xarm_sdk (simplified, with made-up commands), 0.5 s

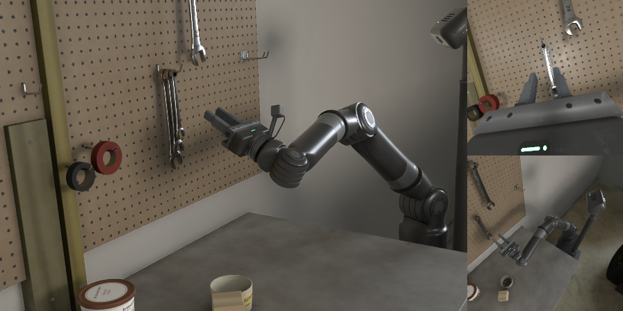R 450 619 399, 86 -15 48, -17 -98 0, 34. Camera -158 1784 619, 42 -87 -24, -90 -43 -5
arm.set_servo_cartesian([449.9, 618.7, 398.8, -0.5, -61.0, 170.5])
arm.set_gripper_position(265)

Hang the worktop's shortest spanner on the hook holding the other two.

arm.set_servo_cartesian([448.2, 618.7, 398.4, -0.7, -61.0, 170.6])
